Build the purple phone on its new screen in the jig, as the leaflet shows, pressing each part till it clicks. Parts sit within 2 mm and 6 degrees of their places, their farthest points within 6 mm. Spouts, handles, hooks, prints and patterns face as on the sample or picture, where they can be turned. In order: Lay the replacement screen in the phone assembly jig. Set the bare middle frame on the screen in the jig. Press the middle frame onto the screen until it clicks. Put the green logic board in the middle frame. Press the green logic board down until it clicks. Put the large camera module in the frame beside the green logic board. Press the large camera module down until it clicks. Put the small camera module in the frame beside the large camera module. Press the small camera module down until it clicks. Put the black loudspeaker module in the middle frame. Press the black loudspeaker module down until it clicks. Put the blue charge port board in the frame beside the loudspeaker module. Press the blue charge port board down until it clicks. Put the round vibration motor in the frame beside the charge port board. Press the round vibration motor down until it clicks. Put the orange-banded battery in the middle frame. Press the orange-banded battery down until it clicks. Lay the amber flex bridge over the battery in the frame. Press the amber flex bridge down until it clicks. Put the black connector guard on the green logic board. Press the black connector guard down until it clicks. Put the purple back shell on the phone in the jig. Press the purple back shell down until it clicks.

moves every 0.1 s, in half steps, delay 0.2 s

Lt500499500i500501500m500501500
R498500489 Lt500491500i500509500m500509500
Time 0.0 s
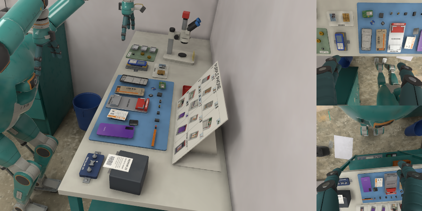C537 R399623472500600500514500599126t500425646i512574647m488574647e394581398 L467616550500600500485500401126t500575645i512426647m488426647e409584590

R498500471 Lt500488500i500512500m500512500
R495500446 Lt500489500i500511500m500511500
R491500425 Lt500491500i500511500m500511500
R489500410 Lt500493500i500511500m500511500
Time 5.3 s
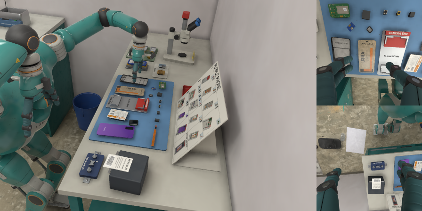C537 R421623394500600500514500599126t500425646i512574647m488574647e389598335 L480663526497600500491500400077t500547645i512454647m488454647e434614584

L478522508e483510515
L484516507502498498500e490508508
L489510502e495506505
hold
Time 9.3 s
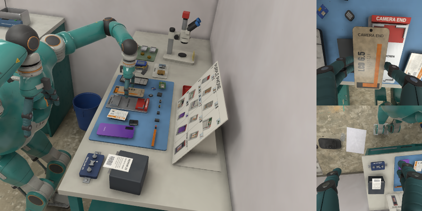C537 R421623394500600500514500599126t500425646i512574647m488574647e388598335 L474676510500600501490501400068t500542645i512458647m488458647e441623579

L501524484
L500518498
L500508500
hold
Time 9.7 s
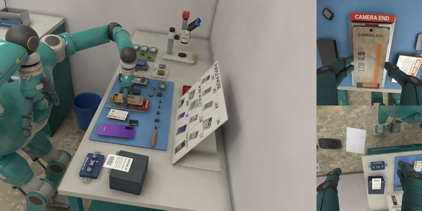C537 R421623394500600500514500599126t500425646i512574647m488574647e389598335 L474681502500600501490501401068t500542645i512458647m488458647e449627572

hold
hold
L500500500498502502500
L502500498495502503500
L504502499
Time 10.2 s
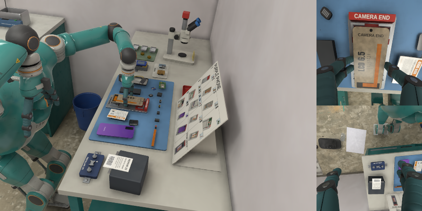C537 R421623394500600500514500599126t500425646i512574647m488574647e389598335 L474682502500600501490501401068t500542645i512458647m488458647e449627572

L502504500
L500506500
L500508500
L500508500
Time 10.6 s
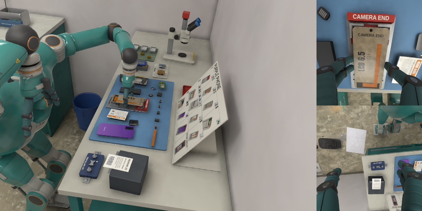C537 R421623394500600500514500599126t500425646i512574647m488574647e389598335 L474682502498600499489499401068t500542645i512458647m488458647e448628572

L500506500
hold
L500502500
hold
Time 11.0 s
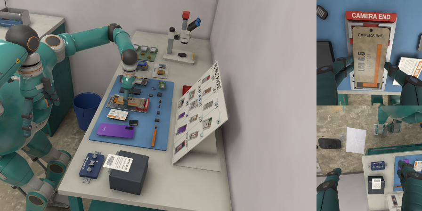C537 R421623394500600500514500599126t500425646i512574647m488574647e389598335 L474684502499600499489499401068t500542645i512458647m488458647e448628572

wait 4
Lt500498500i500502500m500502500
Lt500501500i500501500m500501500
Lt500502500i500498500m500498500
Lt500503500i500497500m500497500
Lt500504500i500495500m500495500
hold
Li500496500m500498500
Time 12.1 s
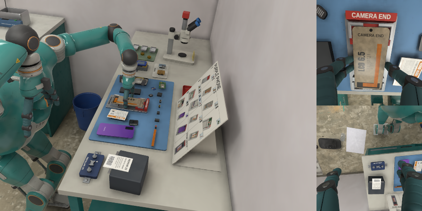C537 R421623394500600500514500599126t500425646i512574647m488574647e389598335 L474684502499600499489499401072t500545645i512456647m488456647e448628572

Li500497500
Li500497500
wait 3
L500484502i500498500m500499500
L500466508
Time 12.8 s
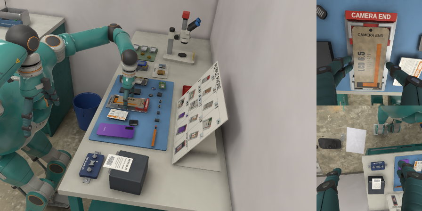C537 R421623394500600500514500599126t500425646i512574647m488574647e389598335 L474684502499600499489499401078t500548645i512452647m488453647e448628572

L501460535t500501500i500501500
L504466564500502498500
L505482587
L505494597500502500500
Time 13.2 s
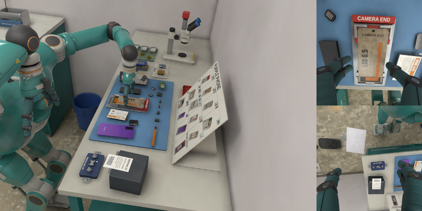C537 R421623394500600500514500599126t500425646i512574647m488574647e389598335 L474678505499600499489499401079t500548645i512451647m488453647e446626575

L504500601502502500500
L504500601502502500500
L505500599502502500500
L507500599502502498500
